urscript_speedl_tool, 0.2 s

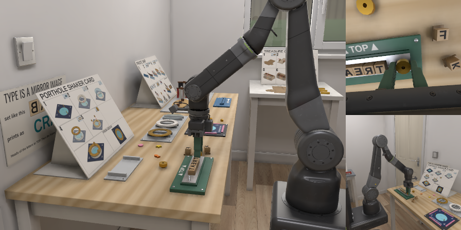R 82 408 1028, 0 100 0, 26 0 97, 27. Base. Camera 452, 0 26 97, 100 1 0

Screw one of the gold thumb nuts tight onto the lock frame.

speedl(in_tool([0.000, 0.000, 0.000, -0.01, -0.02, 2.09]), a=5)
rq_move(213)
set_base([0.000, 0.000, 0.00])
